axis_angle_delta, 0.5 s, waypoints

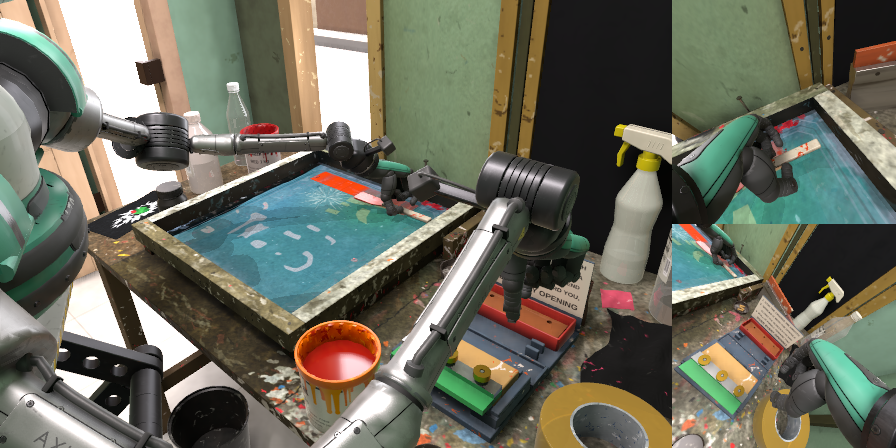R 599 -164 196, -1 1 -100, 78 62 0, 18, tips 15 23 124, 15 70 126, 6 43 74, -10 40 66, -22 39 59. L 678 332 40, 18 -28 -94, -89 -46 -3, 15, tips 17 -26 107, 17 -68 108, 6 -43 74, -10 -40 66, -22 -39 60. Base. Camera 277 -567 597, 22 83 -51, 95 -30 -7

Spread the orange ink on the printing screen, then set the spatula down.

right position: 0.0 0.0 0.0; thumb: 0.0 0.0 0.0; index: 0.0 0.0 0.0; middle: 0.0 0.0 0.0; ring: 0.0 0.0 0.0; little: 0.1 0.0 0.0
left position: -0.2 0.3 0.5; rotation: 0.85 0.52 0.01 19.2; gripper: 1.5; thumb: 0.0 -0.1 0.0; index: 0.0 0.1 0.0; middle: 0.0 0.0 0.0; ring: 0.0 0.0 0.0; little: 0.0 0.0 0.0
base: 0.0 0.0 0.0
